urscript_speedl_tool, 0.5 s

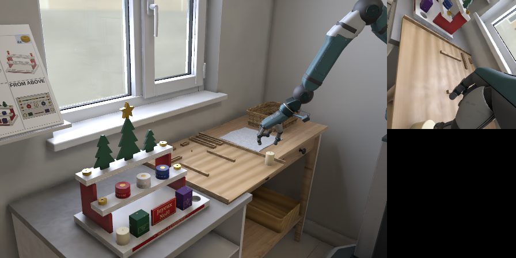R 322 522 1278, 0 99 15, -100 1 -8, 32, tips 15 15 124, 15 79 125, 7 44 74. Base. Camera 1439, 1 35 94, 100 -3 0

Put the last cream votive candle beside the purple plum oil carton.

speedl(in_tool([0.000, 0.000, 0.000, 0.00, 0.00, 0.00]), a=5)
rq_move(171)
set_thumb([0.000, 0.000, 0.000])
set_index([0.000, 0.000, 0.000])
set_middle([0.000, 0.000, 0.000])
set_base([-0.065, 0.000, 0.000])
